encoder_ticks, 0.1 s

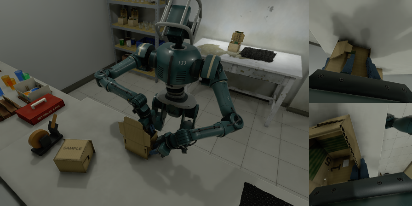R joints 82 23 -89 100 88 -68 -10, 428 30 73, 0 37 -93, -100 6 2, 3. L joints 55 34 -54 87 92 -73 -49, 512 74 62, 1 -66 -75, 100 4 -2, 35. Torso joints 491. Base. Camera 1003 312 782, -71 -34 -62, -43 90 0
2986,2314,1030,3190,3044,1276,1932,3,2676,2440,1428,3037,3091,1215,1496,35,491,0,0,2048

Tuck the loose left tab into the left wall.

2984,2312,1031,3183,3051,1275,1924,0,2678,2451,1455,2985,3136,1189,1421,75,491,0,0,2048
